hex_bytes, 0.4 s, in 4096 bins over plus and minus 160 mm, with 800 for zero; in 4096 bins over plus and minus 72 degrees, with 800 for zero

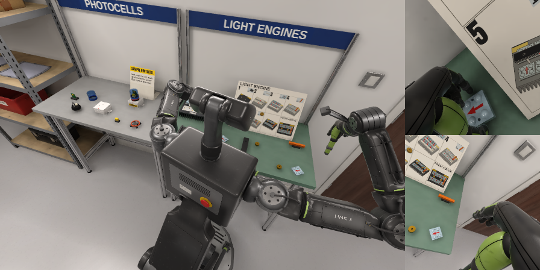R 525 523 514, -1 100 1, 54 0 84, 96, tips 15 -12 123, 21 106 124, 4 106 125, -13 107 122, -28 104 102. L 175 856 1045, 0 100 -1, -33 -1 -94, 37, tips 15 -11 124, 15 -84 125, 6 -44 74, -10 -40 66, -22 -39 60. Base. Camera 870, 4 70 71, 100 -5 0

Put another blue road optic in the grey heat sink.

800800800800800800000800800800800800800800800800800800800800800800800800800800800800AFC8017E38007FB8277FF800800800800800800800800800800800800
